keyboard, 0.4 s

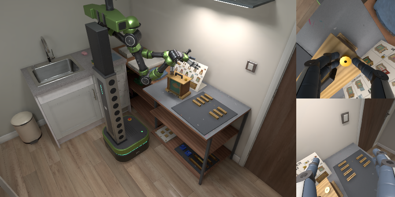R 366 880 1555, 86 50 4, 4 0 -100, 126, tips 0 -75 146, 12 74 147, -12 74 147. L 202 1122 1804, 0 100 -1, 18 1 98, 30, tips 0 24 145, 12 -23 147, -12 -23 147. Base. Camera 1331, -2 63 78, 100 4 0

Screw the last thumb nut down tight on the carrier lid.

L> w1 q3
